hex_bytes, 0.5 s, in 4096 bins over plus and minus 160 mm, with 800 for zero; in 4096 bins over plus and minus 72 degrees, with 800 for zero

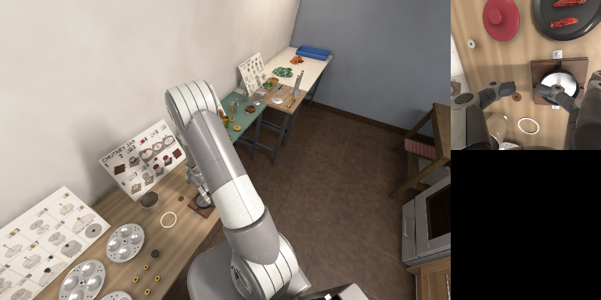R -153 877 548, -11 97 21, 72 22 -66, 33, tips 0 -29 158, 30 121 160, 0 27 160, -30 123 159. Base. Camera 975, 0 74 67, 100 0 0

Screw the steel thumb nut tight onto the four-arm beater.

96448290985083F3ADC81800800800800802804800800800800800800800800800
